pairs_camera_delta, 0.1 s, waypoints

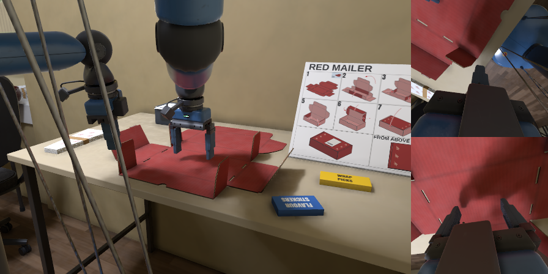R -34 39 826, 3 94 35, 89 13 -44, 94. L -220 17 716, 5 89 45, -13 45 -88, 0. Base. Camera 325, 0 -95 -30

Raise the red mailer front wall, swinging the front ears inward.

R: position x=+0 y=+0 z=-1 rotation rx=-0.1 ry=-0.1 rz=+0.1 | L: position x=-13 y=+34 z=+19 rotation rx=+3.2 ry=+18.3 rz=+6.5 grip=+1 | base forward=+0 left=+0 turn_left=+0.0
